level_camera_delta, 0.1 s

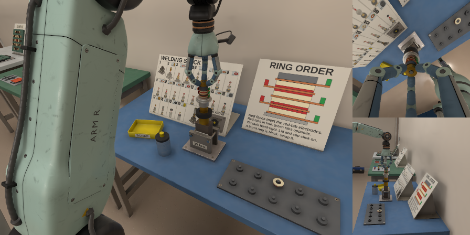R 65 270 586, 0 100 0, -21 -1 -98, 21, tips 0 -19 144, 16 9 144, -16 9 144. Base. Camera 559, -5 57 82, 100 8 0

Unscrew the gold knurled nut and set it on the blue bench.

R500499500500500500513t500493503i506504503m493504503 B500500500
